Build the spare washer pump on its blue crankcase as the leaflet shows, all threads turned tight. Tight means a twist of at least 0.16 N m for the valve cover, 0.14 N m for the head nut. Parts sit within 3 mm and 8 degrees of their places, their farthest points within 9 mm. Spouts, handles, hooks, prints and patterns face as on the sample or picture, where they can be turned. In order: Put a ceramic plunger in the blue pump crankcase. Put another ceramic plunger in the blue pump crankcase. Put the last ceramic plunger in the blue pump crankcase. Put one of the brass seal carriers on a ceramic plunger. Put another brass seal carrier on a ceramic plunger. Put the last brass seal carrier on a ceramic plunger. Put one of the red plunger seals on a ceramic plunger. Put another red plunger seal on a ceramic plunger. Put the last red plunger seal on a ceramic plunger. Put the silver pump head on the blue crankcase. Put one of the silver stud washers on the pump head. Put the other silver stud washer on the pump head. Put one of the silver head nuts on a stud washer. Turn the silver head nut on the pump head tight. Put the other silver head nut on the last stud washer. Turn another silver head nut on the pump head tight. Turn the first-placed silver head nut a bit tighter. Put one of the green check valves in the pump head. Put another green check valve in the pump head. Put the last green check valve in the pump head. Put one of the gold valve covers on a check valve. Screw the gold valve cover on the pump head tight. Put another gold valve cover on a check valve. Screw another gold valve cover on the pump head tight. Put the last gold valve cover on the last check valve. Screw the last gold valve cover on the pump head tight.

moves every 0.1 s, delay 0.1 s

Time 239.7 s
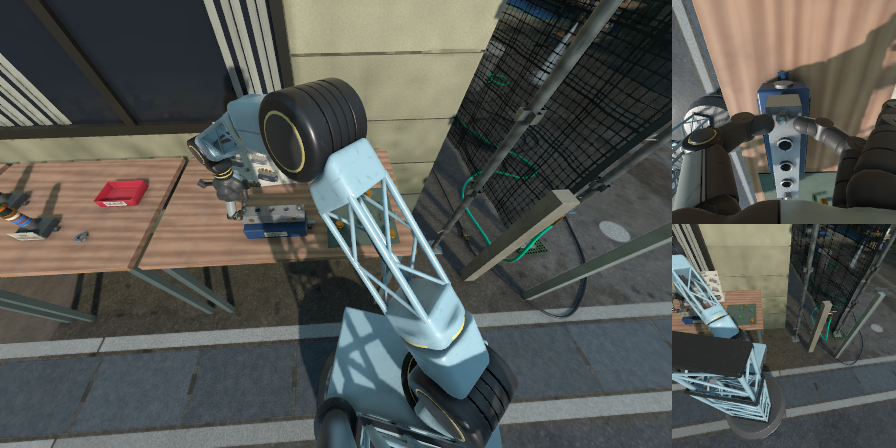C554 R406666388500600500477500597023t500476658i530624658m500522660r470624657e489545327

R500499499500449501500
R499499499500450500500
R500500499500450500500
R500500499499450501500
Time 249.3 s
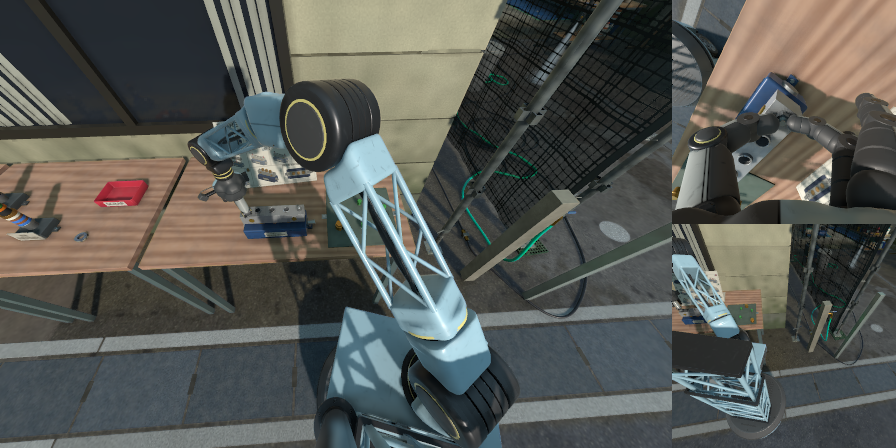C554 R406666387500600500444500583009t500482659i530599675m500514662r470596676e493546331

R502500500500509500500i500496502r500498501
hold
hold
R502500500501509499500
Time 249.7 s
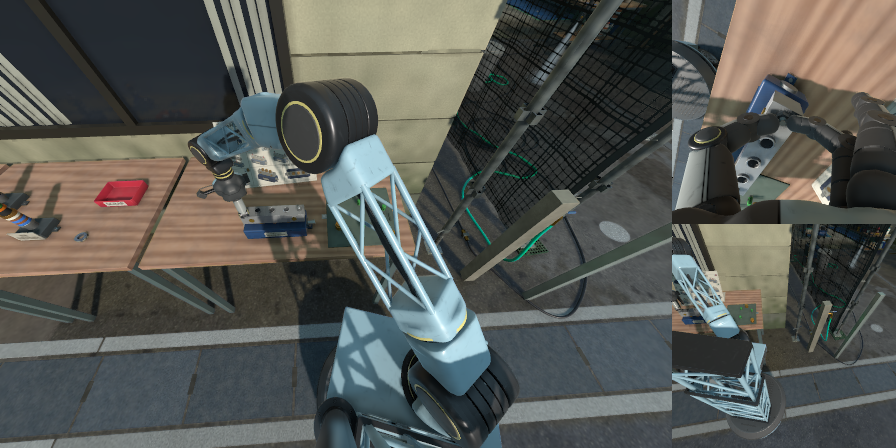C554 R406666387500600500449500586009t500482659i530596676m500514662r470595676e492546330

R502500500500519499500
R502500500500524500500
R502500500500524500500
R502500500501525499500
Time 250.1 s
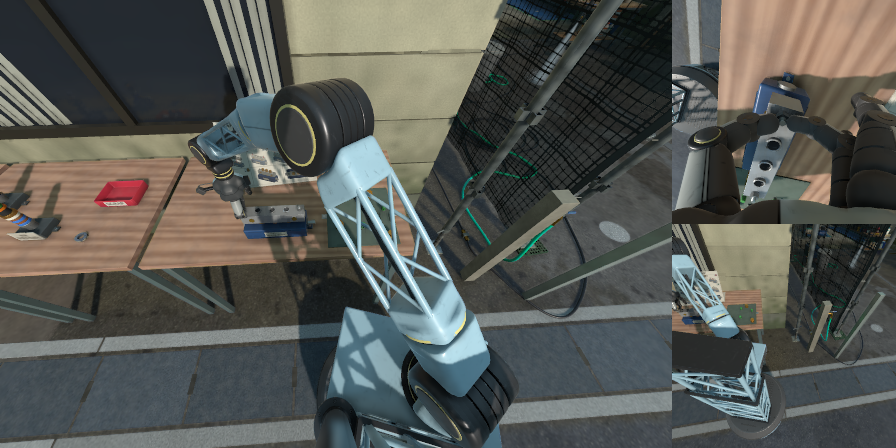C554 R406666387500600500477500597008t500482659i530596676m500514662r470595676e490545328

R502501500500525499500
R502501500500524500500
R502501500500523500500
R502501499500515499500
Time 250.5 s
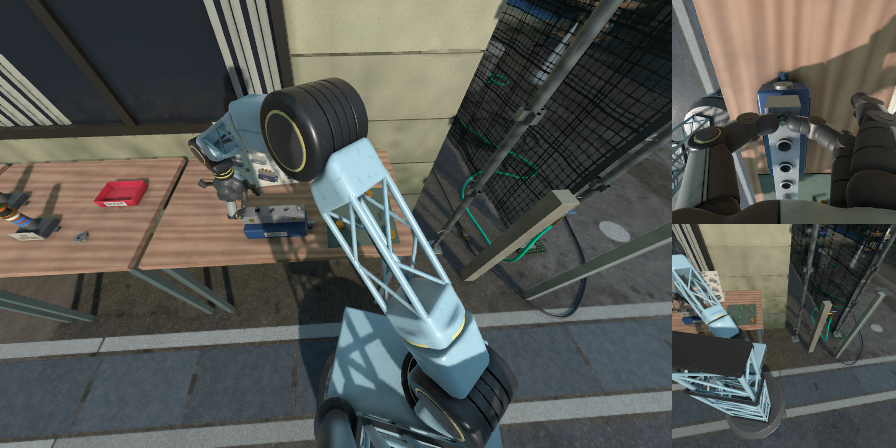C554 R406666388499600500515500599008t500482659i530596676m500513662r470595676e488544325

hold
hold
R502501499500509500500
R502501499500519500500
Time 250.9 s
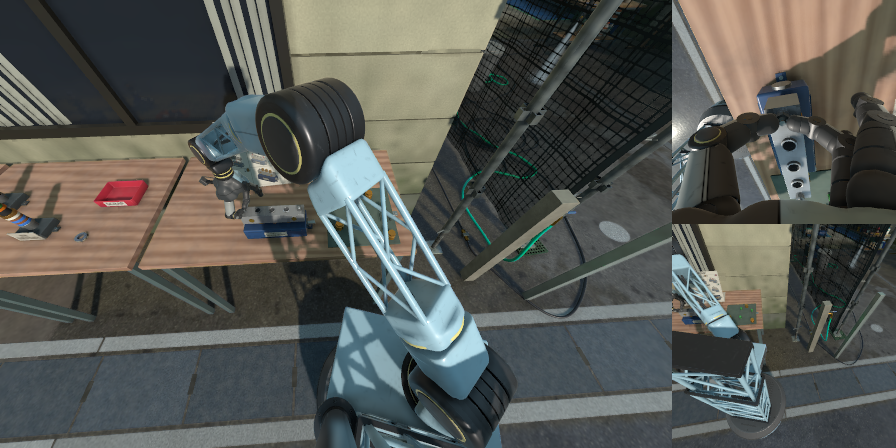C554 R406666388500600500521500598008t500482659i530596676m500513662r470595676e487544324

R502501499500524499500
R502501499500524499500
R502501499500524499500
R502500499500524499500
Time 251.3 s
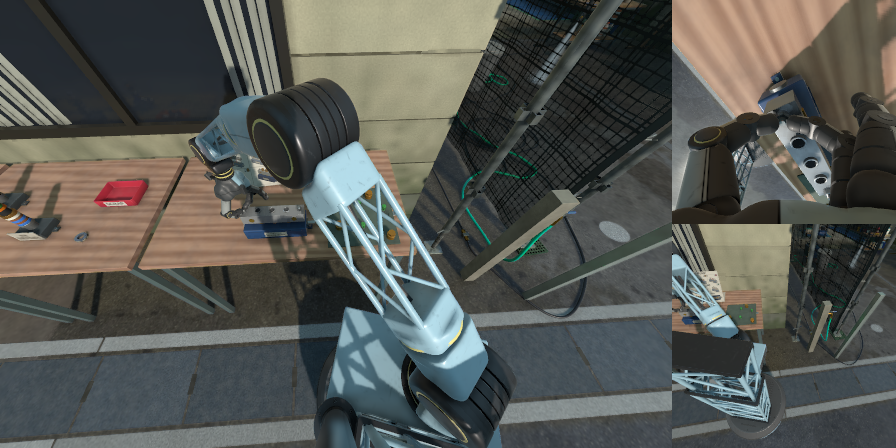C554 R406666388500600500556501583008t500482659i530596676m500513662r470595676e484544321

R502501499500525499500
R502500499500523499500
R502500499500515500500
hold
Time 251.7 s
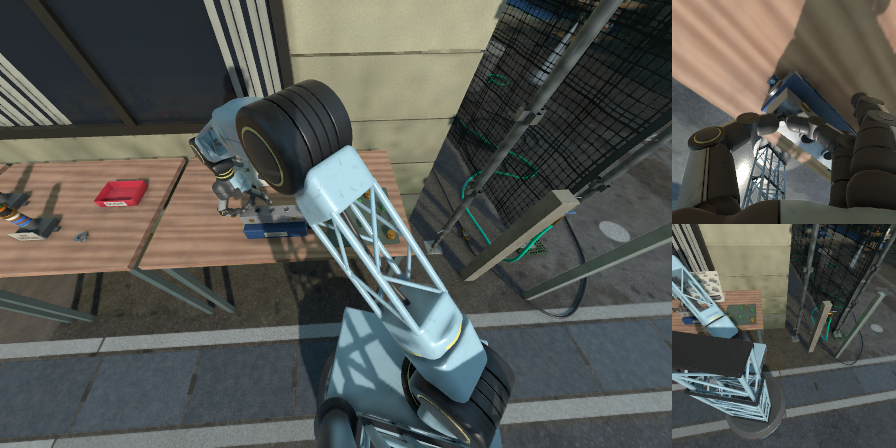C554 R406666388499600500576501565008t500482659i530596676m500513662r470595676e482543319

hold
Rt500521485i500499500m500466473
Rt500508496m500487493
R501499499500500499500t500499500i500501500m500499500
Ri500501500m500501500
R501498499t500499500
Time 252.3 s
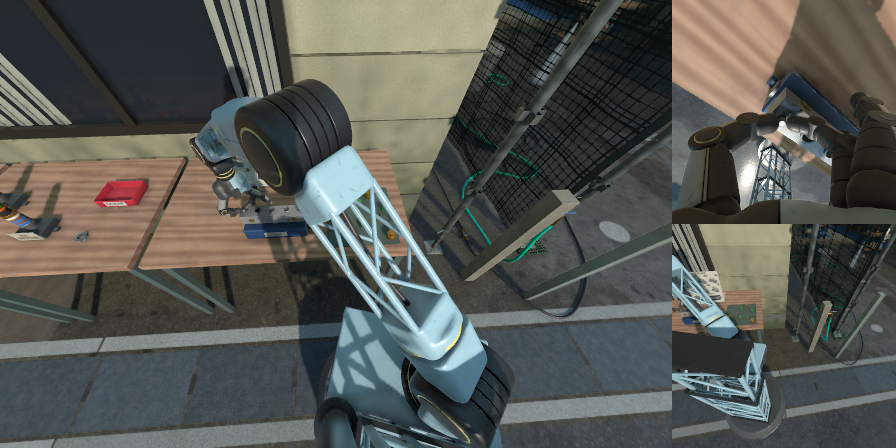C554 R406666388500600500576500565009t500481659i530596676m500513662r470595676e482543318

R501498499500496500500t500498500m500502500
R500500500500480500500t500496500m500504500
R500502500500463500500t500494499i500509495m500507499r500510495
R500502500500453500500i500516491m500508499r500517491
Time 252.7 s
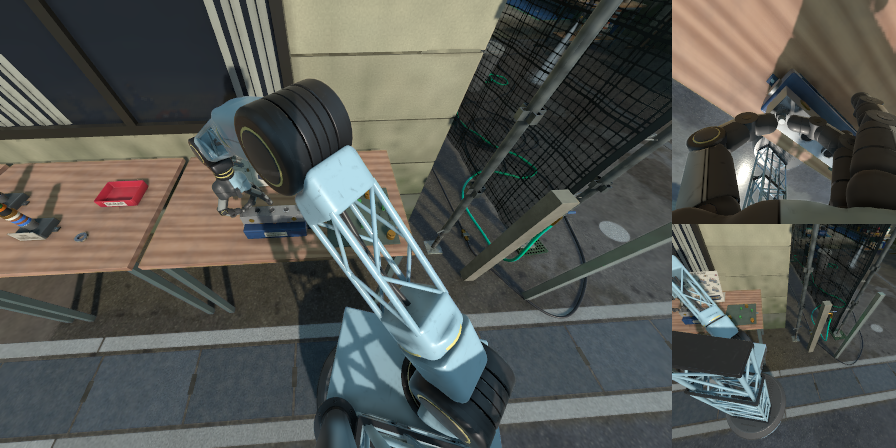C554 R407666388500600500557500582016t500477659i530597675m500517662r470597675e484543320

R500501500500451501500t500498499i500520487m500505498r500517490
R499500500499450501500i500516489r500515490
R500500500499454500500t500505500i500515489m500496499r500515488
R500499500500470500500t500507500m500495500
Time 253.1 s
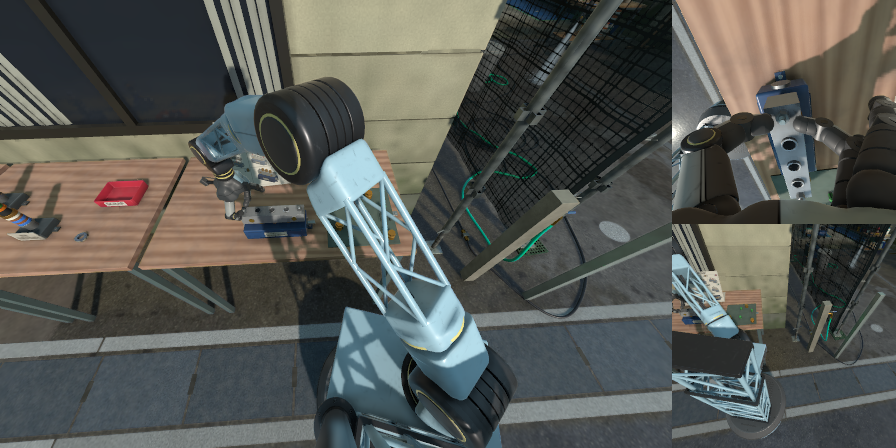C554 R406666388500600500500500600023t500475658i530617663m500522660r470616664e488545326

Rt500506500m500495500
Rt500504500m500495500
R500501500t500503500m500495500
Rt500503500m500495500
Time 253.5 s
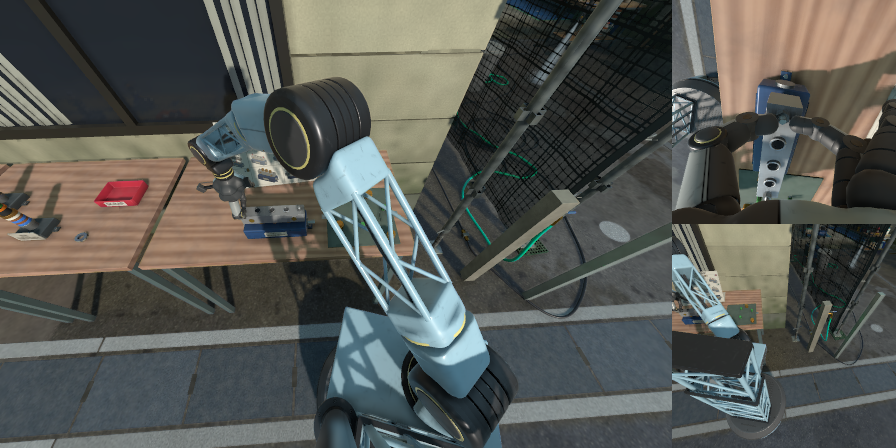C554 R406666388500600500482500598009t500482658i530624657m500515660r470622659e489544327

Rt500503500m500495500
Rt500503498i500499501m500492496r500502498
R500501499500501500500t500513491i500494505m500477484r500499501
R500501499500507500500t500521484i500493506m500465470r500495504
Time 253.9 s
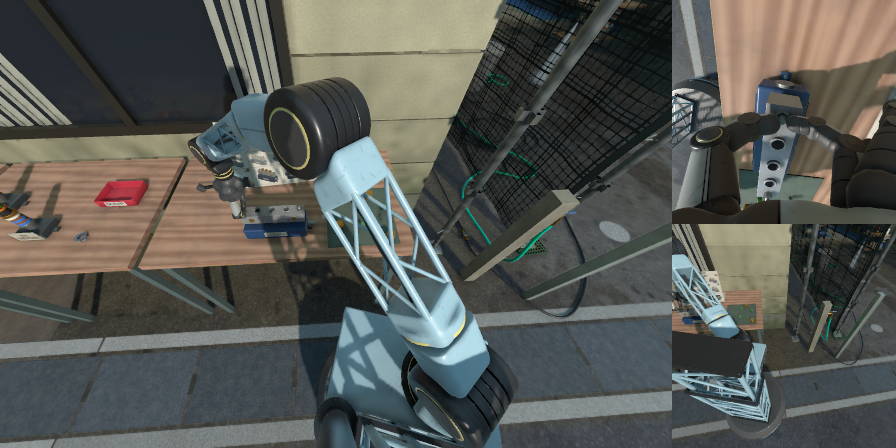C554 R406666388500600500482500598006t500484657i530623658m500513661r470622660e489545327

R500500499500515500500t500523483i500492506m500462466r500492506
R501500499500519500500t500525482i500492506m500460465r500491507e498500498
R500500500499517500500i500492506r500492506
Ri500492505m500459464r500492505
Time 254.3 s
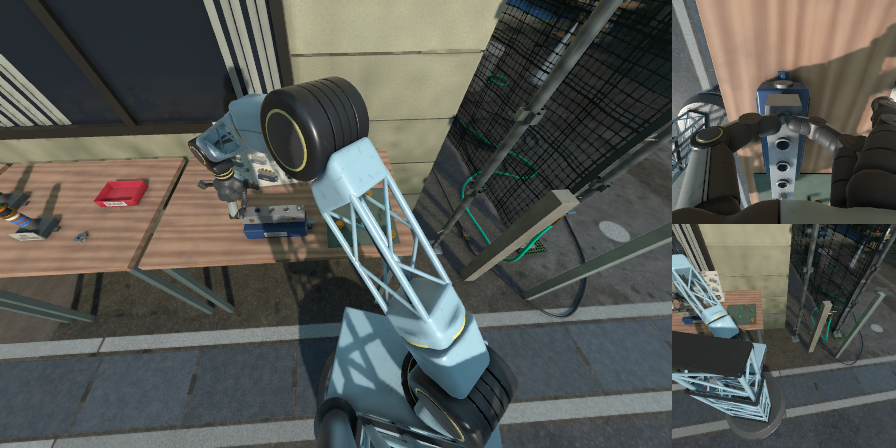C554 R406665388500600500505500600006t500485657i530612667m500513661r470611668e488544326

R500501500i500492505r500494504
R500500500500500500500i500492505r500495503
Ri500492505r500494503
Ri500492504r500496502
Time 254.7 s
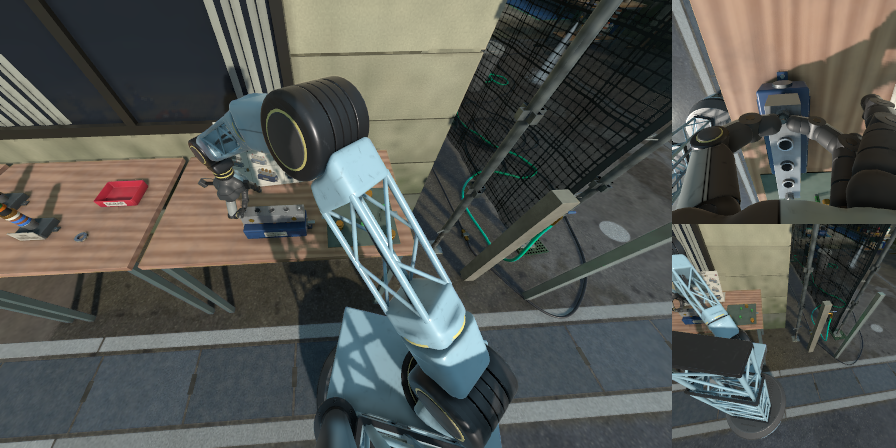C554 R406665388500600500505500600005t500485657i530603672m500513661r470604672e488544325

Ri500493503m500459463r500496502
Ri500495502r500495502
Rt500522484i500497501m500462467r500496502
Rt500511494i500500501m500480488r500499500
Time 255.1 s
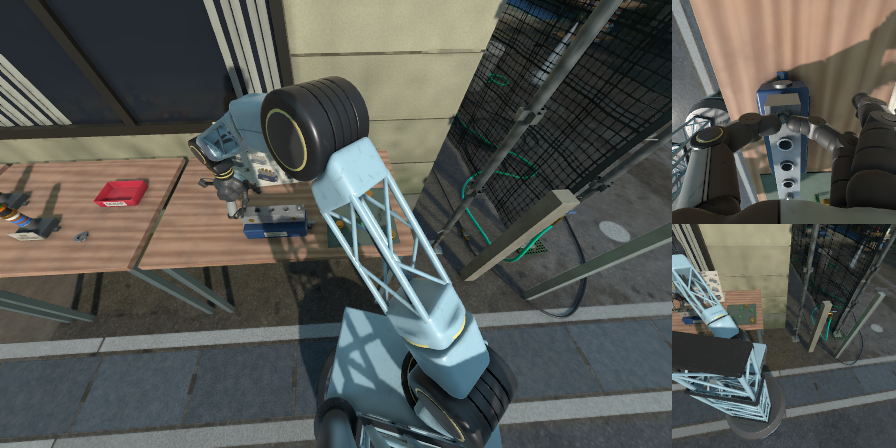C554 R406665388500600500505500600005t500485658i530596675m500513661r470599675e488544325

R500499500t500499500i500502499m500499500r500504498
Rm500501500
R500499500t500499500
R500498500t500498500m500502500r500501500
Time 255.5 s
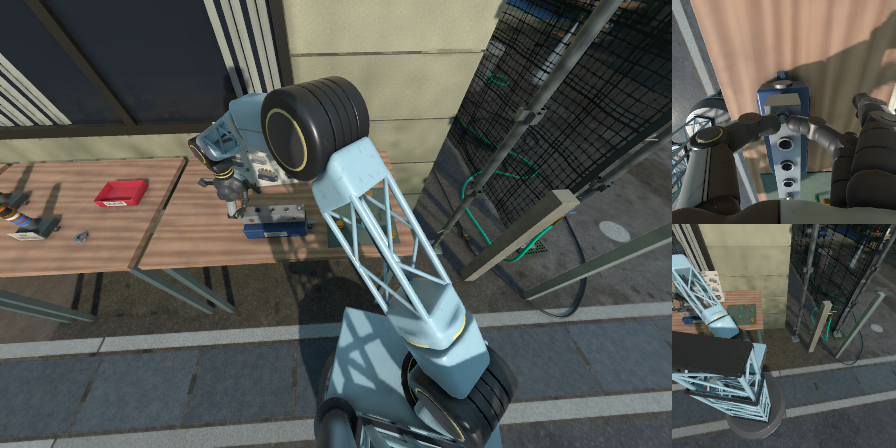C554 R406665388500600500506500600007t500484657i530598675m500514662r470602673e488544325

Rt500497500m500502500
R500500500500486500500t500494500i500505498m500506499r500504498
R499503499500467500500t500493500i500516491m500508499r500512492
R500504500499454500500t500495500i500519488m500506499r500514491
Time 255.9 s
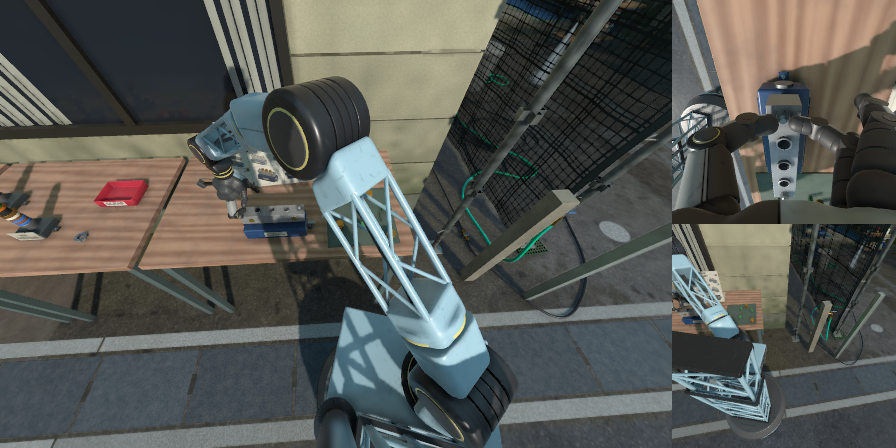C554 R406665387500600500477500597019t500478657i530608670m500520661r470610669e490545327

R499502499499451501500i500516489r500513490
R500500500500451501500i500512491r500511491
R500499499500452501500t500502501i500509493m500499500r500508493
R500499499500465500500t500506501m500495500r500506495
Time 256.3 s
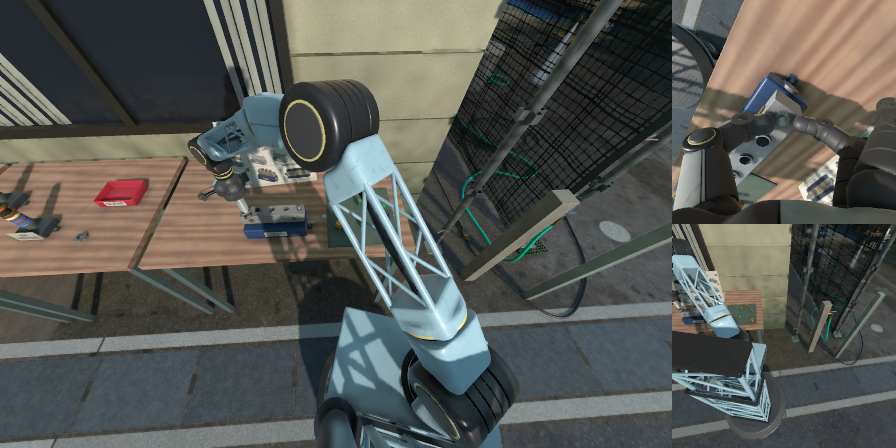C554 R406666387500600500426500567022t500477657i530623659m500522660r470622659e494547333

R500499500500483500500
Rm500494500
R501500500t500500499m500494500
R501501501t500498499m500494499
